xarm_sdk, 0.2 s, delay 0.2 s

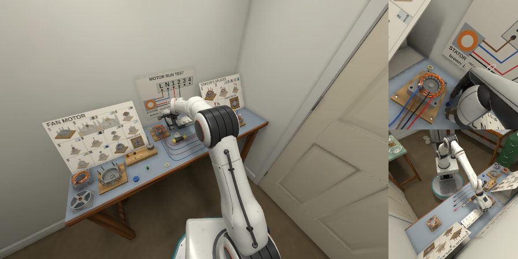R 761 319 28, 3 2 -100, 87 49 4, 15, tips 22 40 177, 22 91 179, 9 62 105, -14 57 94, -30 55 84. Base. Head -1 42. Camera 26 156 664, 74 -2 -67, -2 -100 0
arm.set_servo_cartesian([761.1, 319.1, 27.9, 177.8, -0.4, 119.5])
arm.set_gripper_position(94)
arm.move_thumb(21.8, 40.1, 176.7)
arm.move_index(22.1, 91.4, 178.6)
arm.move_middle(8.8, 61.6, 105.4)
arm.move_ring(-14.0, 57.1, 94.1)
arm.move_little(-30.2, 55.4, 84.4)
base.move(0.0, 0.0, 0.0)
head.move(-1.4, 42.1)

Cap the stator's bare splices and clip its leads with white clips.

arm.set_servo_cartesian([760.9, 318.8, 26.0, 177.6, -0.3, 119.4])
arm.set_gripper_position(25)
arm.move_thumb(20.9, 47.3, 176.8)
arm.move_index(22.2, 80.6, 178.7)
arm.move_middle(8.7, 61.7, 105.6)
arm.move_ring(-14.1, 56.9, 93.4)
arm.move_little(-29.9, 55.4, 84.2)
